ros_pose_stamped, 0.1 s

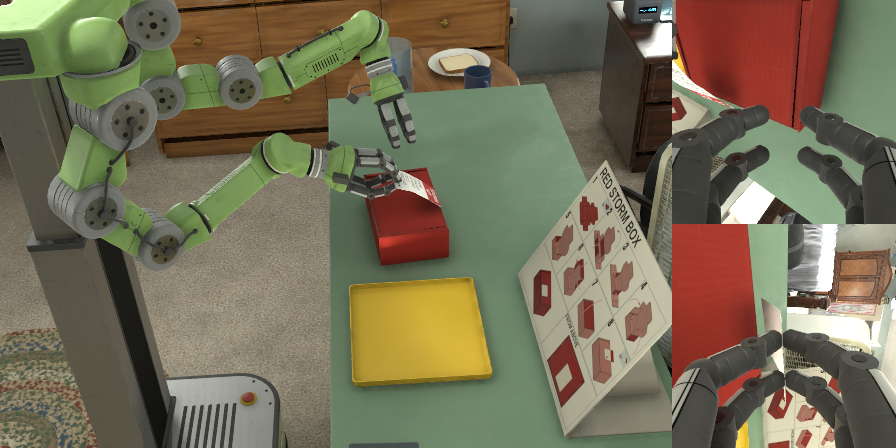R 554 33 153, 94 9 -34, 34 3 94, 0, tips 18 -8 146, 18 6 147, -18 7 146, -18 -6 146. L 586 196 145, 25 -50 -83, -8 84 -53, 23, tips 19 19 147, 18 -19 147, -18 -20 147, -18 20 146. Base. Camera 494 -1508 1172, -4 81 -59, 100 -1 -8
right_pose: {position: {x: 0.5540, y: 0.0332, z: 0.1526}, orientation: {x: 0.551, y: 0.605, z: 0.423, w: 0.388}}
right_gripper: {position: 0.0000}
right_thumb: {thumb_x: 0.0183, thumb_y: -0.0076, thumb_z: 0.1462}
right_index: {index_x: 0.0184, index_y: 0.0060, index_z: 0.1465}
right_middle: {middle_x: -0.0184, middle_y: 0.0072, middle_z: 0.1462}
right_ring: {ring_x: -0.0184, ring_y: -0.0064, ring_z: 0.1461}
left_pose: {position: {x: 0.5862, y: 0.1956, z: 0.1445}, orientation: {x: -0.073, y: 0.953, z: -0.272, w: 0.111}}
left_gripper: {position: 0.0225}
left_thumb: {thumb_x: 0.0186, thumb_y: 0.0192, thumb_z: 0.1468}
left_index: {index_x: 0.0184, index_y: -0.0193, index_z: 0.1469}
left_middle: {middle_x: -0.0184, middle_y: -0.0196, middle_z: 0.1468}
left_ring: {ring_x: -0.0184, ring_y: 0.0196, ring_z: 0.1463}
base: {forward: 0.0000, left: 0.0000, turn_left: 0.000}

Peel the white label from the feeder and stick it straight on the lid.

right_pose: {position: {x: 0.5507, y: 0.0307, z: 0.1391}, orientation: {x: 0.551, y: 0.606, z: 0.423, w: 0.388}}
right_thumb: {thumb_x: 0.0183, thumb_y: -0.0063, thumb_z: 0.1451}
right_index: {index_x: 0.0184, index_y: 0.0031, index_z: 0.1454}
right_middle: {middle_x: -0.0184, middle_y: 0.0047, middle_z: 0.1452}
right_ring: {ring_x: -0.0184, ring_y: -0.0036, ring_z: 0.1445}
left_pose: {position: {x: 0.6103, y: 0.1590, z: 0.1429}, orientation: {x: -0.038, y: 0.954, z: -0.286, w: 0.078}}
left_gripper: {position: 0.0124}
left_thumb: {thumb_x: 0.0186, thumb_y: 0.0147, thumb_z: 0.1468}
left_index: {index_x: 0.0184, index_y: -0.0138, index_z: 0.1469}
left_middle: {middle_x: -0.0184, middle_y: -0.0140, middle_z: 0.1469}
left_ring: {ring_x: -0.0184, ring_y: 0.0158, ring_z: 0.1463}
base: {forward: -0.0002, left: -0.0002, turn_left: 0.000}
